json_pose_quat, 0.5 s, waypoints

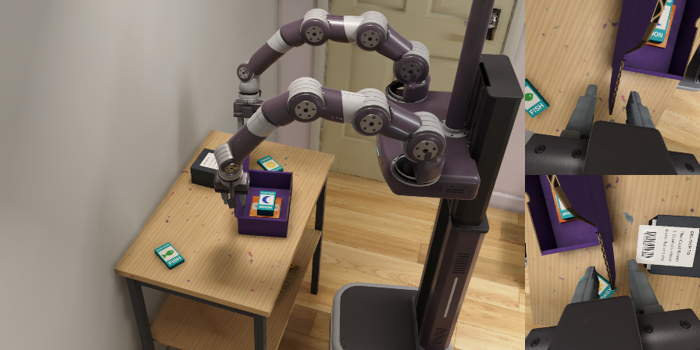R 563 -161 186, -1 32 -95, 100 0 -1, 39. L 562 156 190, 0 -31 -95, -100 0 0, 40. Base. Camera 318 1453 1403, 9 -76 -65, -99 -11 -1
{"right": {"position": [0.563, -0.161, 0.186], "rotation": [0.117, -0.700, -0.696, -0.110], "gripper": 0.039}, "left": {"position": [0.562, 0.156, 0.190], "rotation": [0.109, 0.698, -0.699, 0.112], "gripper": 0.040}, "base": [0.000, 0.000, 0.000]}

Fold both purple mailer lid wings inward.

{"right": {"rotation": [0.112, -0.701, -0.696, -0.109], "gripper": 0.000}, "left": {"rotation": [0.108, 0.699, -0.698, 0.112], "gripper": 0.000}}
